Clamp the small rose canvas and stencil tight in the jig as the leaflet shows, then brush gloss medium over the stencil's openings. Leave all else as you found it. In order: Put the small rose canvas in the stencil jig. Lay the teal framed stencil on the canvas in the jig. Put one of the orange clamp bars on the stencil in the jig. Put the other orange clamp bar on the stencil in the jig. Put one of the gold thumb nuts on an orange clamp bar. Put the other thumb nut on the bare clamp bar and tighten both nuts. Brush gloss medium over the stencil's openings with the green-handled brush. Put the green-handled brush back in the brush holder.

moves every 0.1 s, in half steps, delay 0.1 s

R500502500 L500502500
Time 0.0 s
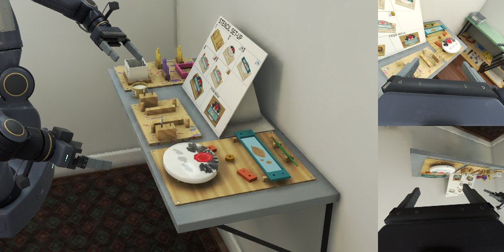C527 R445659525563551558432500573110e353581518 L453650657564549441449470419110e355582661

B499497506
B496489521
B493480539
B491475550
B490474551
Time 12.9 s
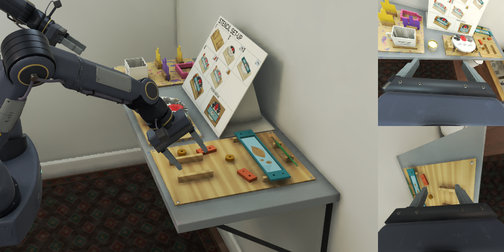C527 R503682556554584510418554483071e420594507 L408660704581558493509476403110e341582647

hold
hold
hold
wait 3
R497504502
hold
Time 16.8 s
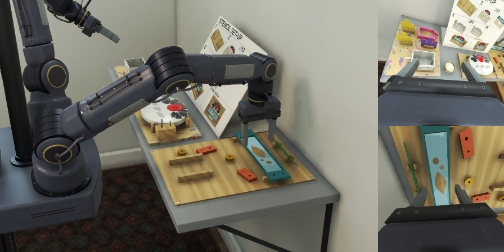C527 R549695599500600500404500471071e489619552 L434660732582558500518476405110e373582670

R501500497
hold
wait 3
R501500497
hold
hold
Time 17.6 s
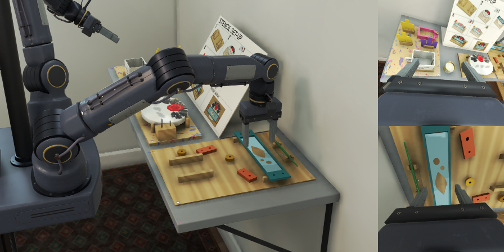C527 R549694599500600500404500471071e489619552 L434660732582558500518476405110e373582670

hold
R497516499
R497530499
R498536497
R500532496
R499520498
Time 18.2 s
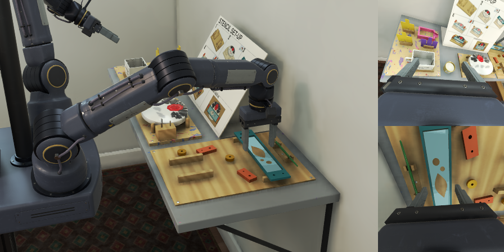C527 R549700599500600500404500471071e490622552 L434660732582558500518476405110e373582670

hold
hold
R497500499500500500460
R499502498500500500460
R499502498500500500460
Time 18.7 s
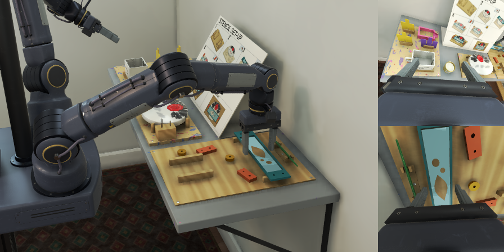C527 R549701599500600500404500471065e491622552 L434660732582558500518476405110e373582670

R499502498500500500460
R497500499500500500490
R497500499500500500490
R499500498500500500490
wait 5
R499476494
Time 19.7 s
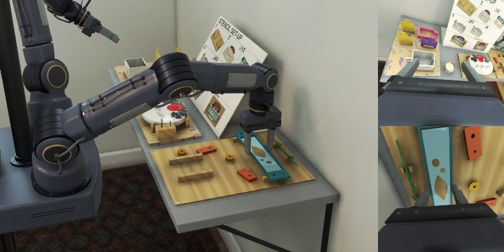C527 R549701599500600500404500471057e491622552 L434660732582558500518476405110e373582670

R494448490
R473432481
R446434473e455434466
R419450468
R402472469
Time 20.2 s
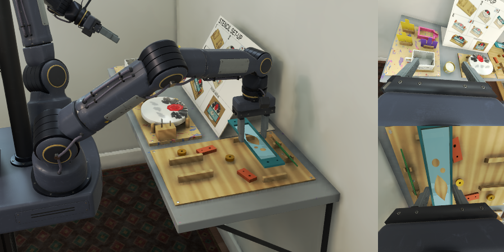C527 R539686594501600500404500471057e481609544 L434660732582558500517476405110e373581670

R396486472
R393486478
R391488495
R395490518
R401492545
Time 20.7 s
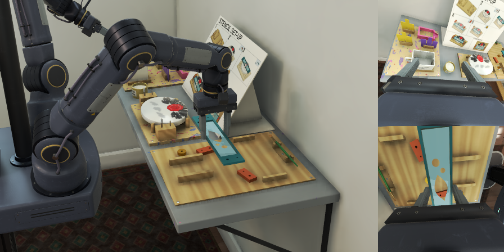C527 R511683591500600500404500471057e465595535 L434660732582558500518476405110e373581670

R414494563
R425498578
R434498586
R441500594
R447500597e513504566
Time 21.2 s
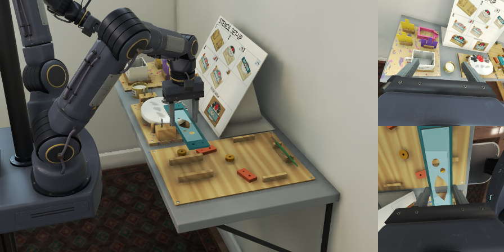C527 R492681612500600499404500471057e465594545 L434660732582558500518476405110e373581670

R453500596
R454500600
R455502599
R455502599
R455500599
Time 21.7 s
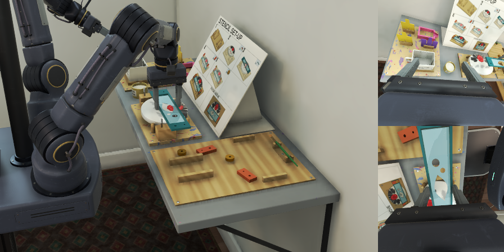C527 R480681639500600499404500471057e469598566 L434660732582558500518476405110e373582670

R456502596
R462508582
R470514561
R482520538
R493522516
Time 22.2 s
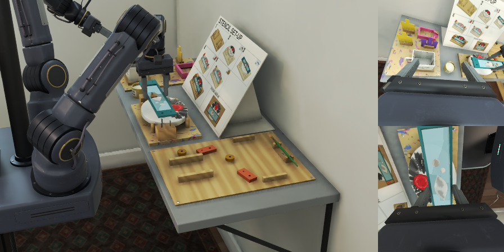C527 R471684659500600499404500471057e468604584 L434660732582558500518476405110e373582670

R498516504
hold
hold
R498500497
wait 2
R498504497
R498508497
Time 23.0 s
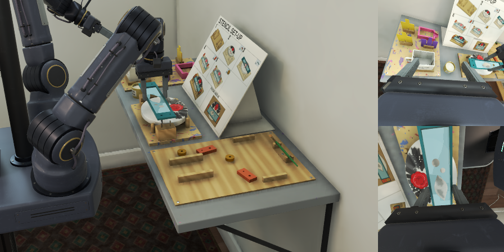C527 R471686659500600500404500471057e468604585 L434660732582558500518476405110e373582670

R498512497
R498512497
hold
R499502498
hold
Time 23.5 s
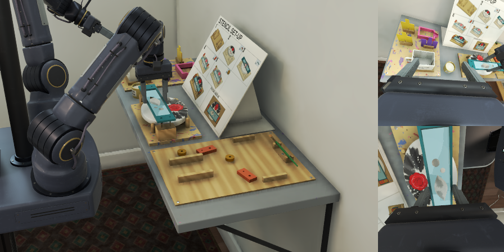C527 R471688659500600500404500471057e469605585 L434660732582558500518476405110e373582670

hold
R499514498e495498503
R499526498
R498532497
R500528496502500499511
R498518497
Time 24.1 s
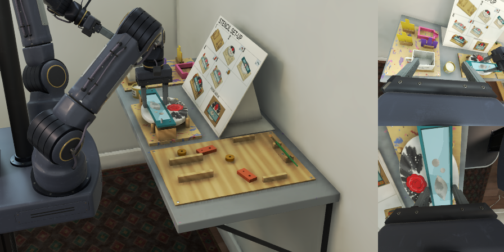C527 R471694659500600500404500471057e469606586 L434660732582558500518476405110e373582670

R499506498500500500500
hold
R499496498
R501476495500502500500
R506454487500506500500
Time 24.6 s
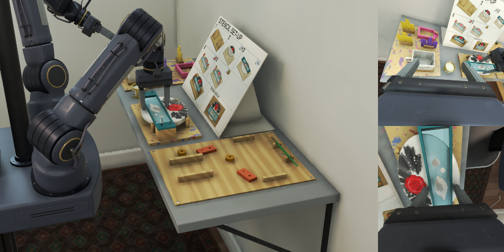C527 R471692659500600500404500472068e469606586 L434660732582558500518476405110e373582670

R525450463500520500500
R545460437500536500474
R558482421500552500500
R562500414500560500500
R563510413500564500500
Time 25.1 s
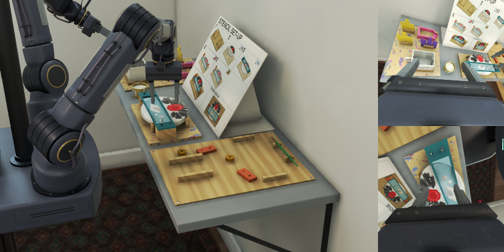C527 R483684643500600500400500508050e469599571 L434660732582558500517476405110e373582670

R562512414500568500500e491480448
R565512412500572500500e488482451
R563510413500570500500
R564512410500568500500
R563514413500564500500
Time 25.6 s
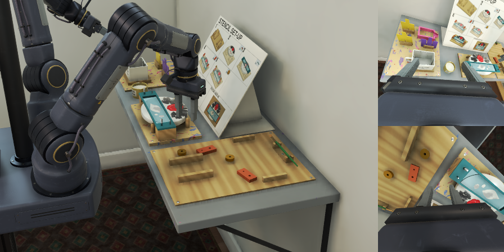C527 R500687621500600501425499566042e467595558 L434660732582558500518476405110e373582670

R558528421500554500500e514508460
R549542433499544498500e522514469
R530550455499530498500e518514487
R511546480500516500500e513512502
R501528495
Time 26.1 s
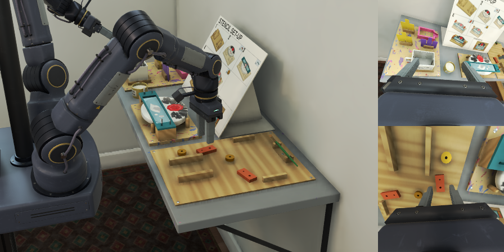C527 R511697606500600500453499588042e471598552 L434660732582558500518476405110e373582670

R501510497
R499502498
hold
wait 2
R500516500
R500530500
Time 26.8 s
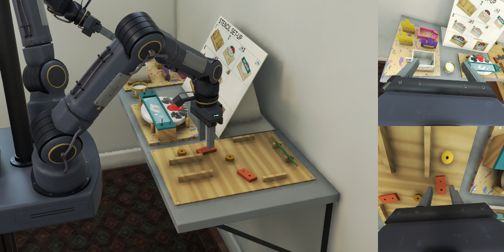C527 R511698606500600500453500588042e472599553 L434660732582558500518476405110e373582670

R499534498
R499530498499500498500
R499518498
hold
hold
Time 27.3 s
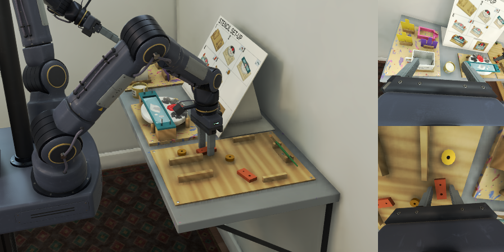C527 R512705606500600500453500588042e474601555 L434660732582558500518476405110e373582670

R499502498500500500460
R499502498500500500460
R499502498500500500460
hold
R497500499500500500474
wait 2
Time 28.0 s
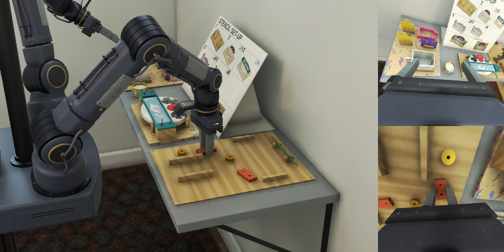C527 R512705606500600499453501588025e474601555 L434660732582558500518476405110e373582670

R499502498
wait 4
R499476498502498499500
R498450501502494499500
R492428509500474500500
R482422524498452501500
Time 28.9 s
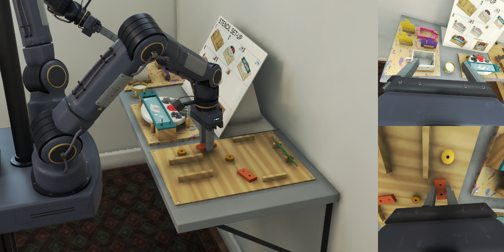C527 R511698607501600500449500586025e471598552 L434660732582558500518476405110e373582670

R468438546500438500500
R458468563500432500500
R456486569500430500500
R460494567500430500500
R461496564500430500500
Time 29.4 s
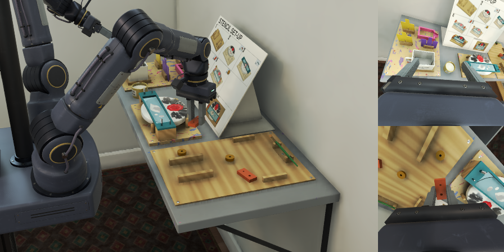C527 R502686621501600500410501543025e471599557 L434660732582558500518476405110e373582670

R460498560500432500500
R461498557501432502500e507512537
R463498556500430500500
R463496556500430500500
R465496555500432500500
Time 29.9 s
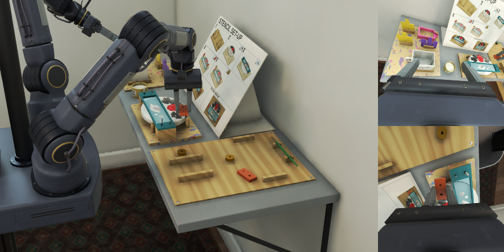C527 R492685638500600500402500479025e474603567 L434660732582558500518476405110e373582670

R465496555500430500500
R465498555502430499500
R465498555502430499500
R463496556500430500500
R462496559500430500500
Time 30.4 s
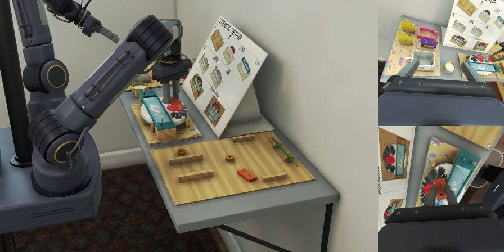C527 R483684653501600500435501424025e476609578 L434660732582558500518476405110e373582670

R460496560500430500500
R458496563500430500500
R456496569500430500500
R452496573500432500500
R451498576502434499500
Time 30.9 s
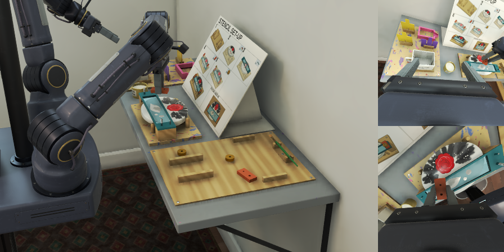C527 R472683671500600500494500400025e473617595 L434660732582558500518476405110e373582670

R457504566502448499500
R465510552500464500500
R478516531500482500500
R489520513
R498514504
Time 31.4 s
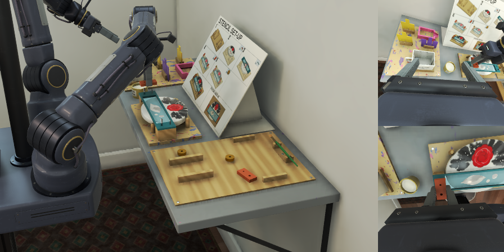C527 R464685685500600499529499404025e468624607 L434660732582558500518476405110e373582669

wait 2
R498502497
hold
R498504497
R497508495501500502500
R497512495
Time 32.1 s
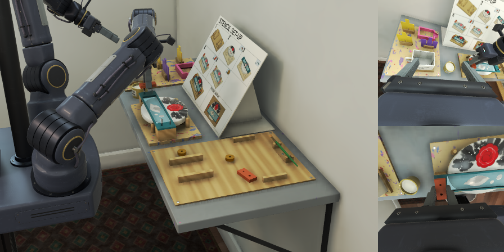C527 R463686685500600500528500404025e468624607 L434660732582558500518476405110e373582669

R498510497e497496499
R499508498
hold
hold
hold
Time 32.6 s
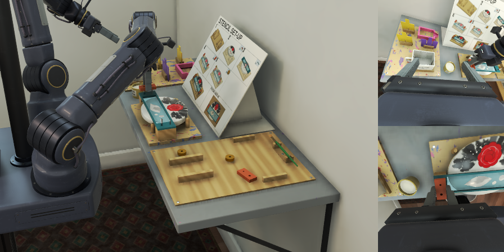C527 R463688685500600500528500404025e468624607 L434660732582558500518476405110e373582669

R498510497
R498520497
R499524498
R499522498500498500512
R498514497
hold
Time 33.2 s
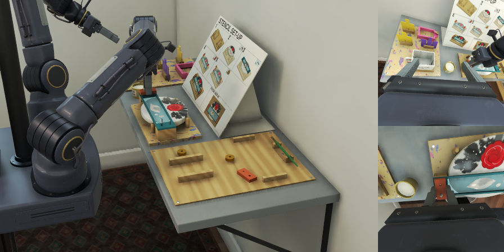C527 R463693685500600500529500404025e469626607 L434660732582558500518476405110e373582669

hold
R499502498
hold
R499496498
R502476492500502500500
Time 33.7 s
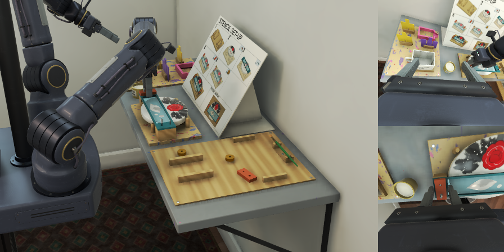C527 R463693685500600500529500404037e469626607 L434660732582558500518476405110e373582669

R508456482500504500500
R525454456499508503500
R543464430500514507500
R554484414499520510500
R556498408499524510500
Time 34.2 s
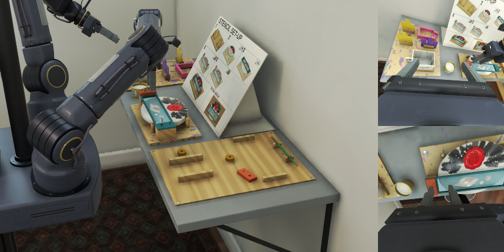C527 R470683674496600500521501402037e476619594 L434660732582558500517476405110e373582670

R553506407497524511500
R555506406498526513505e532484415
R556506408498530513500
R557506410501532513500
R554506409501532513500
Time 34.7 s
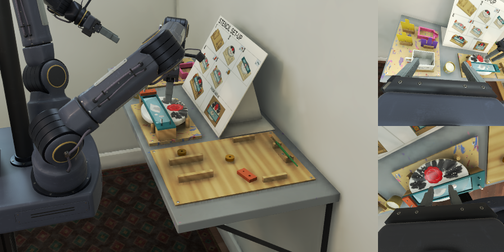C527 R485684650486599501496501400037e485616570 L434660732582558500517476405110e373582670

R556504408502532515500
R554504414502532515500
R557506410503534514500
R554506414505534513500
R555504411505534513500
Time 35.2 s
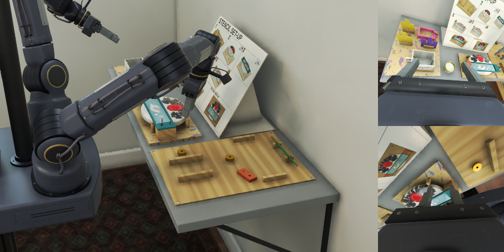C527 R501685627474596510466501406042e487617547 L434660732582558500517476405110e373582670

R556504413506534515500
R557504414506534515500
R557506414507532512500e495520431
R557506414508530509500e495528431
R557506414508530509500e496538433
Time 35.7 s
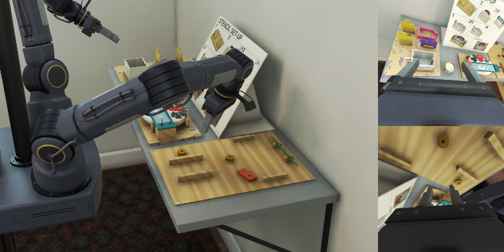C527 R516686604468591525438500421042e486622527 L434660732582558500517476405110e373582670

R557506414508528509500e495534443
R560506411507526508500e495538447
R557508414508524507500e497540454
R556524420507522505500e500542463
R548538431505518504500
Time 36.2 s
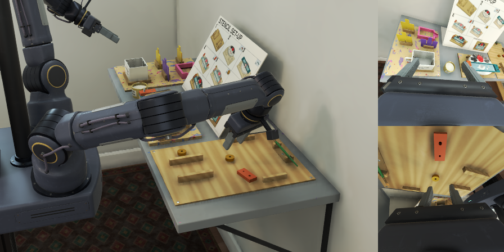C527 R532688581469586540421500439042e485632513 L434660732582558500518476405110e373582670

R530546455504512502500
R511546480503506501500
R501528497
hold
hold
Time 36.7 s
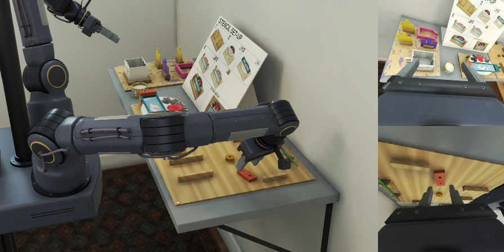C527 R538697573471585545417500445042e486638511 L434660732582558500518476405110e373582670

hold
R499500498
hold
R497508499
R497522499500502500500
R497530499
R497530499
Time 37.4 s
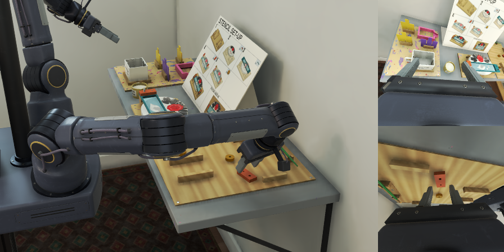C527 R538700573471585545416500446042e486640510 L434660732582558500518476405110e373582670

R498524501
hold
hold
R497500499498500501460
R497500499498500501460
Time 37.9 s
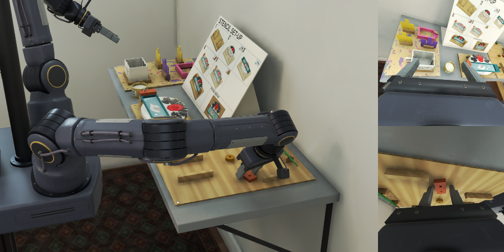C527 R538704573471585545416500446042e487641510 L434660732582558500518476405110e373582670

R498502501500500500460
R500502500
hold
R497500499500500500474
hold
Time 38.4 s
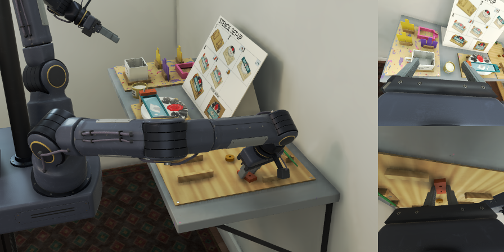C527 R538704573471585544416500446025e487641511 L434660732582558500518476405110e373582670

hold
hold
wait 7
R498478501
R497452502500504500500
R492428509500518500500
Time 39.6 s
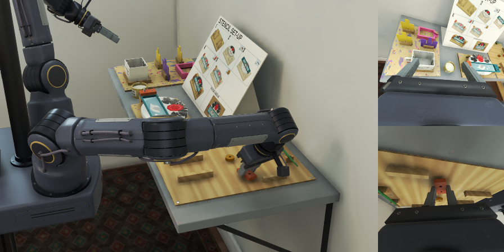C527 R538699573471585545415500447025e486639511 L434660732582558500518476405110e373582670

R482422522500532500500e465454474
R464436541500546500500e454458460
R443462558500554500500e447456459
R433480568502560499500
R431490569502566499500
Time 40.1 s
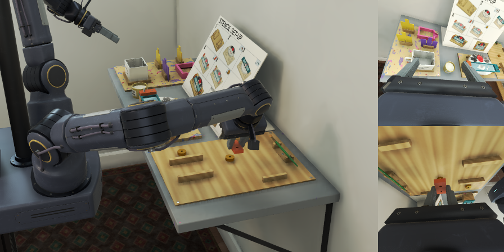C527 R527685585492585552401500486025e474626502 L434660732582558500518476405110e373582670

R433492568502568499500
R437494564500568500500
R441496559500566500500
R442496556500566500500
R447494549500558500500
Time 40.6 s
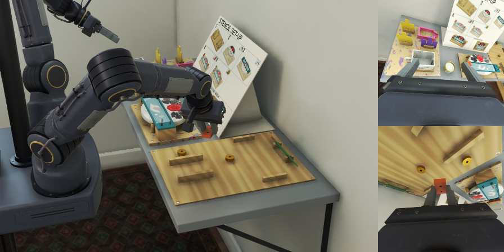C527 R511683602524585546411500546025e459599516 L434660732582558500518476405110e373582670

R449494543500552500500
R450496542501550502500
R449496543503550501500
R448496546500550500500
R441494550500550500500
